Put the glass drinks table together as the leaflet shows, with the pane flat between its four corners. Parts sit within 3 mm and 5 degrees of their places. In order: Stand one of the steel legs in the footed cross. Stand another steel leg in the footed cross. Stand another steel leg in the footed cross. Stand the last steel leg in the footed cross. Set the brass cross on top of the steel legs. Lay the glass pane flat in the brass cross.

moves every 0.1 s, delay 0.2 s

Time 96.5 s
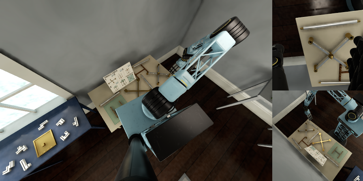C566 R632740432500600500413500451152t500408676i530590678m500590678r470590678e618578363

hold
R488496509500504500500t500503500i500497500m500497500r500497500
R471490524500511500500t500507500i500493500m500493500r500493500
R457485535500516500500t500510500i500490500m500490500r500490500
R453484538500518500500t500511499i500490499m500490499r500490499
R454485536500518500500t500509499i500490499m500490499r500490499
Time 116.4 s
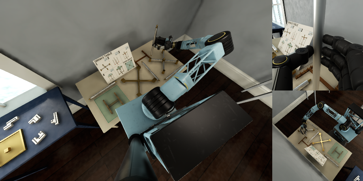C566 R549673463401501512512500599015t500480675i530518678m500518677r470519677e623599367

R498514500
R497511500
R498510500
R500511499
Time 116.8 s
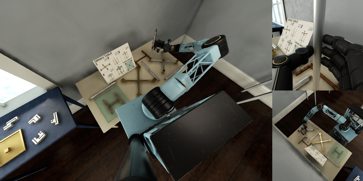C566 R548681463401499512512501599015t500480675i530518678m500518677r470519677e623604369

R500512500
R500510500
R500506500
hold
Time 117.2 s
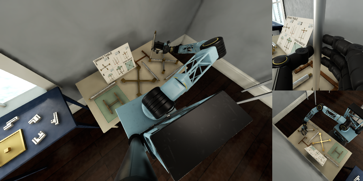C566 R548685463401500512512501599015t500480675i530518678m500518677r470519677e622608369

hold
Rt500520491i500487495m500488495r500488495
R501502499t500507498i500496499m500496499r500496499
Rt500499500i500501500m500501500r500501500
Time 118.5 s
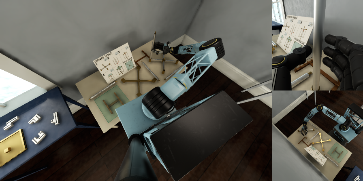C566 R549686463401500512512501599034t500470675i530528678m500528678r470528678e623608369

hold
Rr500501500
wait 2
R516500498
R531499495500500499500
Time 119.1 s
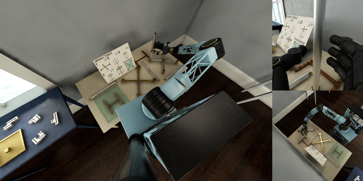C566 R548686463401500512512501599049t500463675i530535678m500535678r470535678e623608369

R536498490500499498500
R528495484500498496500
R516493474499496493500
R507490464499495489500
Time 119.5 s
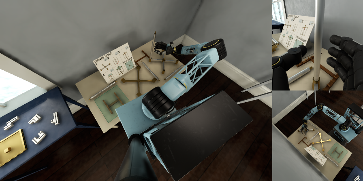C566 R559686460401502511511501599049t500463675i530535678m500535678r470535678e625607366

R494489457499494486500
R483488454500493484500
R473491456500491483500
R464495461500491483500
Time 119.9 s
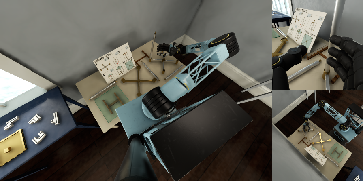C566 R561683445402517505505501600049t500463675i530535678m500535678r470535678e625586359

R455499467500491483500
R450502470501491483500
R448503472501490483500
R447504473502491484500
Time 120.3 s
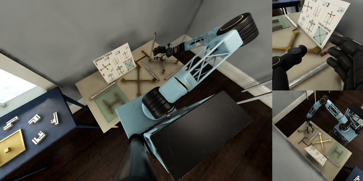C566 R546682430408540494494500600049t500463675i530535678m500535678r470535678e614564359

R448503473502491484500
R448503473503491484500
R447503473503491484500
R447504473504492484500
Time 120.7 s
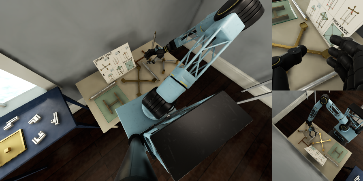C566 R524684418421559485481500598049t500463675i530535678m500535678r470535678e597548362

R447504473505492484500
R447504473505492485500
R448503473505492485500e444475504
R450504473505492485500e450480502
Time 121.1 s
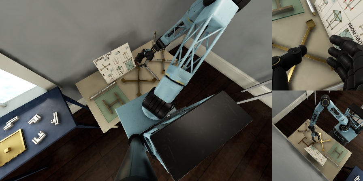C566 R503686407438576481470500595049t500463675i530535678m500536678r470535678e575535365

R451504474505492486500e455485502
R452504475505493488500e455489502
R455504477505494489500e454490503
R457505478505494491500e454492503
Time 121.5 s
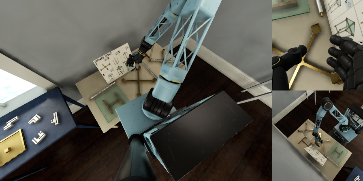C566 R483688396457588480460501591049t500463675i530535678m500536678r470535678e555529366

R459506480505495492500e453494502
R459507479504496493500e453497502
R458507479504496493500e453499501
R458507479504496494500e452500500
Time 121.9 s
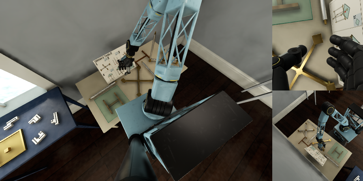C566 R466691387470594484453500588049t500463675i530535678m500536678r470535678e536527367

R459507480504496494500e452501498
R460507480503496494500e452502497
R459508480503496494500e451504495
R459509479504496495500e451505494
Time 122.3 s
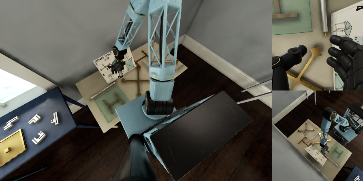C566 R449694378480597487448500585049t500463675i530535678m500535678r470535678e516527367

R457509478505496495500e451507493
R454509476505496494500e451510493
R451509475505496493500e451515495
R450511474505495493500e453520499
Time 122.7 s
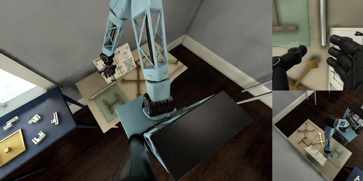C566 R432698369488599492443500582049t500463675i530535678m500535678r470535678e496531365

R453511476505495494500e457522500
R460510480504496496500e462518496
R472509486503498497500e469512492
R486509493502499498500e480508495
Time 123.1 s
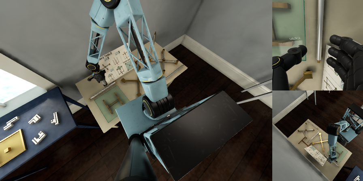C566 R413703359498600498437501578049t500463675i530535678m500535678r470535678e479539364

R495508498
R500504500
hold
hold
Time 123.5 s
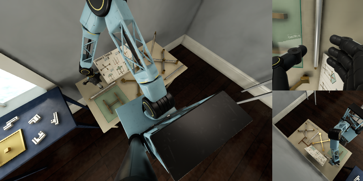C566 R407706357501600500436501577049t500463675i530535678m500535678r470535678e473542363

hold
R500521499t500502500i500497500m500498500r500498500
R501542498t500505500i500495500m500494500r500494500
R501552498500500500500t500509500i500495500m500491500r500491500e468531504
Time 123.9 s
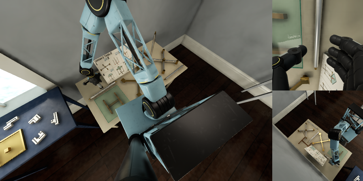C566 R407706357500600500436500577049t500463675i530535678m500535678r470535678e471543364

R501547499t500504500i500495500m500495500r500496500e471529503
R501538500t500504500i500495500m500495500r500495500e475525500
R500531500t500504500i500495500m500496500e480520498
R500521500t500506499i500497499m500497499r500497499e486514498
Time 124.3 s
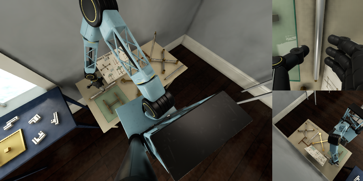C566 R407727356501600499436501577036t500469675i530530678m500528678r470528678e459556365

R500513500t500500501i500499500m500499500r500499500e491508498
R500506500t500499500i500499500e495503498
Rt500508498i500495499m500496499r500496499e496502498
Rt500515495i500491498m500492498r500492498
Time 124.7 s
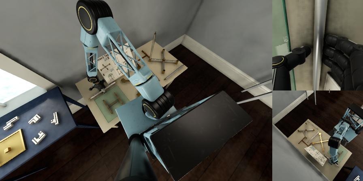C566 R407733356500600500436500577029t500473675i530526677m500525677r470525677e456559365

Rt500518494i500490498m500491498r500491498
Rt500517494i500491498m500491498r500491498
R501502499t500521490i500487496m500487496r500488496
R501500499
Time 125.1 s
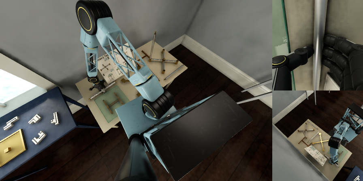C566 R407734356500600500436500577017t500481673i530521676m500521676r470521676e455559364

Rt500522490i500486496m500485496r500486496
Ri500486496m500486496
hold
hold
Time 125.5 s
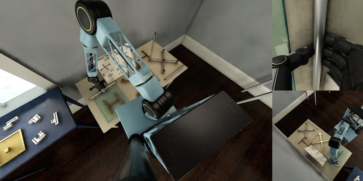C566 R407734356500600500436500577015t500481673i530520676m500520677r470520676e455559364

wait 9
R501493500
R501484500
R501474501
R503467501e524478503
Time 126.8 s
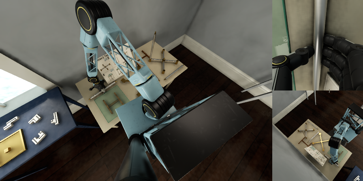C566 R408732356500600500436500577015t500481673i530519677m500520677r470520677e457557364

R509461504499501501500
R515457507498501503500
R522454510497501503500
R526452513496501503500e552465500
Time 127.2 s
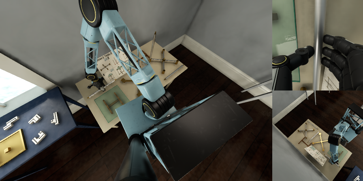C566 R410719357499600500437500578015t500481673i530519677m500519677r470520677e469546365

R530453515496501504500e551463492
R532456516496502505500e550464487
R537463520495504505500e551470490
R540471523495505506500e552477494
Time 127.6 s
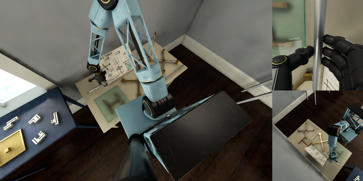C566 R420700362493600495438499578015t500481673i530519677m500519677r470520677e490531362

R541480525495506507500e550484499
R542486525495506506500e547490502
R542490526495506506500e546494503
R542491526495507507500e547497503
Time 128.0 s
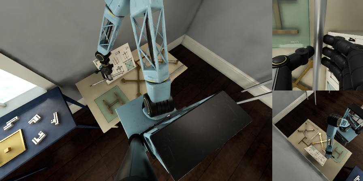C566 R436689372484598490444499583015t500481673i530519677m500519677r470520677e510523361

R542491526495507507500e547498502
R543491526496507507500e545498501
R544491526496507507500e544499499
R547491527496507508500e542499497
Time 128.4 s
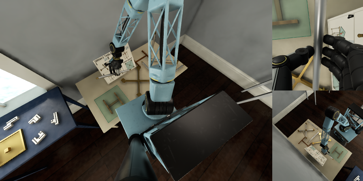C566 R453685382473595485452500588015t500481673i530519677m500519677r470520677e529522361

R549490529496507509500e539500495
R549490530496508509500e534500494
R548490529497508508500e532502494
R548490529497508508500e537505496
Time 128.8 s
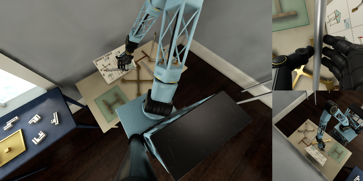C566 R472681394461590484462500592015t500481673i530519677m500519677r470520677e546522359

R550490529497508509500e543509497
R551491530497508510500
R550491529498508509500
R550490529498508509500
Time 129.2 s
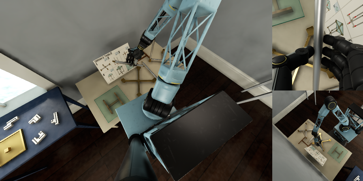C566 R492677406448584485473500596015t500481673i530519677m500519677r470520677e562524358

R550490529498508509500
R550491530498508510500
R550491530499508510500
R550490529499508510500
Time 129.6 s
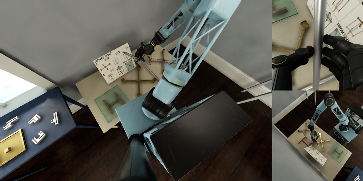C566 R512673418436576489484500599015t500481673i530519677m500519677r470520677e578530356

R550490529499509510500
R549491529500509510500
R549491529500508509500t500522490i500486495m500486495r500486495
R549490528500508509500
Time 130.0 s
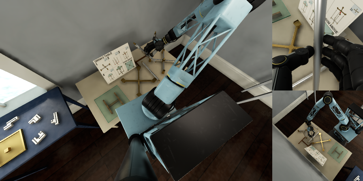C566 R532668431425566497496500600015t500481673i530519677m500519677r470520677e593538355

R549490529501508510500
R549491529501509510500
R548492530501509510500
R544493532502510511500
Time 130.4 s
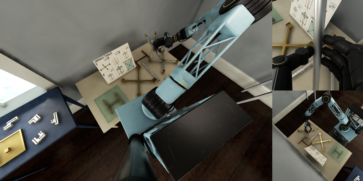C566 R553664443417555506507500600015t500481673i530519677m500519677r470519677e604548355

R541495536502511512500
R536499540503512512500
R531501544504513513500
R528503546505514513500
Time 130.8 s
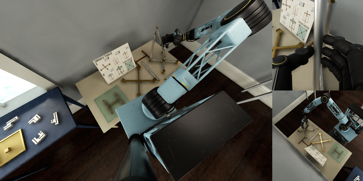C566 R571662457411542519521501598015t500481673i530519677m500519677r470519677e615562356

R528504547505515513500
R526504547506515513500
R525504548507515513500
R525505546507515513500
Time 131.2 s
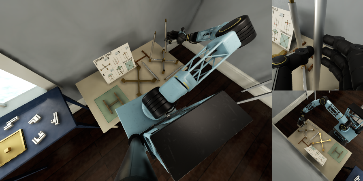C566 R583663477410524538539500592015t500481673i530519677m500519677r470519677e623581359

R523507543507514511500
R517509533506511509500
R511510523504508506500
R504509513502505503500
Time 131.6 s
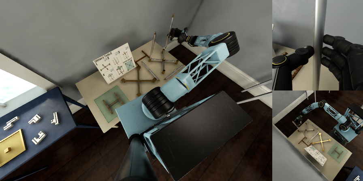C566 R593665495417505555555500584015t500481673i530519677m500519677r470519677e626601363

R500506505
R498504501
hold
hold
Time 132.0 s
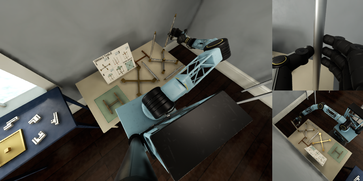C566 R596668500419500559559500581015t500481673i530519677m500519677r470519677e627606364

hold
hold
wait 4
R499509499
R499519498501500501500
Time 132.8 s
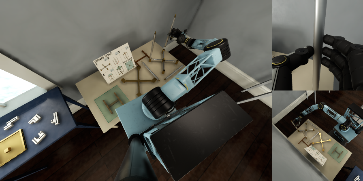C566 R595669500420500560560500580015t500481673i530519677m500519677r470519677e627606364

R499524498
R500520500
R498515501
R497512501
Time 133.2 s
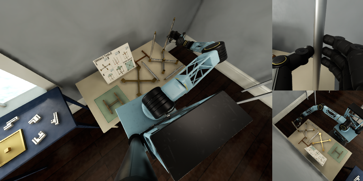C566 R595677500420499560560500580015t500481673i530519677m500519677r470519677e627613365

R499510501
R501510500
R500511500
R499510499
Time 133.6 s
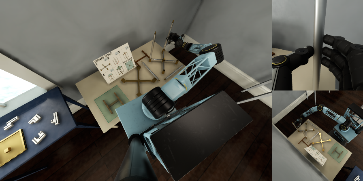C566 R595682500420499560560500580015t500481673i530519677m500519677r470519677e626616366

R499505499
R500501500
R500500500
hold
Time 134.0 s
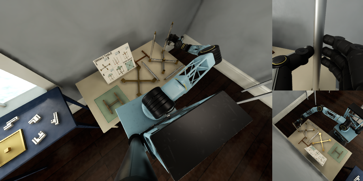C566 R595685500420499560560500580015t500481673i530519677m500519677r470519677e626619367

Rt500517493i500489496m500489496r500490496
R500500499t500506498i500496499m500496499r500497499
R501500499t500499500i500501500m500501500r500501500
hold
Ri500501500m500501500r500501500
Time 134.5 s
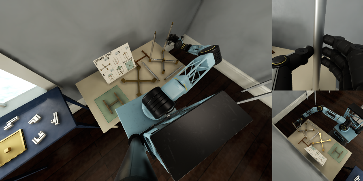C566 R595685500420499560560500580017t500479674i530520677m500520677r470520677e626619367

Rt500500499i500501500m500501500r500501500
Rt500498500i500503500m500503500r500503500
Rt500491500i500509500m500509500r500508500
Rt500486502i500512501m500512501r500511501
Rt500487502i500511501m500511501r500511501
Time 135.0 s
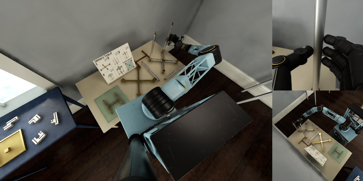C566 R595685500420499560560500580024t500476674i530524677m500524677r470524677e626619367

hold
Rt500495501i500504500m500504500r500504500
Rr500502500
hold
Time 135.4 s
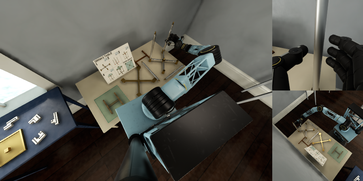C566 R595685500420499560560500580047t500464676i530534678m500534678r470534678e626619367

hold
hold
hold
hold
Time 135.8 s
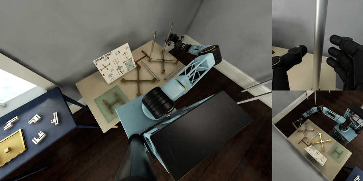C566 R595685500420499560560500580049t500463676i530535678m500535678r470535678e626619367

R512500490
R525500481
R532500475499499499500
R526501476497497497500
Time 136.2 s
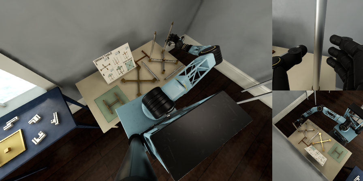C566 R600685496420499560560500580049t500463676i530535678m500536678r470535678e628618364

R520502476496494494500
R515503476495492492500
R510504478494489489500
R505503478493487488500
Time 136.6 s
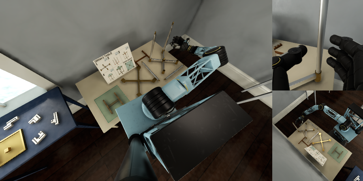C566 R609686486416508554554500584049t500463676i530535678m500536678r470535678e630614361

R503504478493487486500
R503504478493487486500
R503504478493487485500
R502505479494486485500
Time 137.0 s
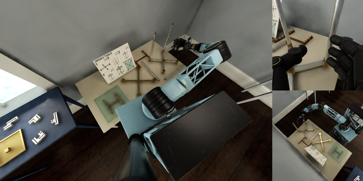C566 R611688476412528538539500592049t500463676i530535678m500536678r470535678e627606364

R503504478495486485500
R502504478496486485500
R502504478497486484500
R502504478497486484500
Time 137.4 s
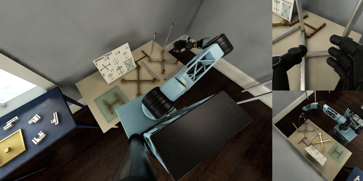C566 R613691467414548519522500598049t500463676i530535678m500536678r470535678e622598367

R502504478498487484500
R502505477499487484500
R501505477499486484500
R502505478499486484500
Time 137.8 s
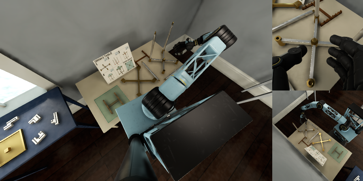C566 R614693457425566503504499600049t500463676i530536678m500536678r470535678e617587369

R502505478500487484500
R501504477502487484500
R502504477502487485500
R502504477503487485500
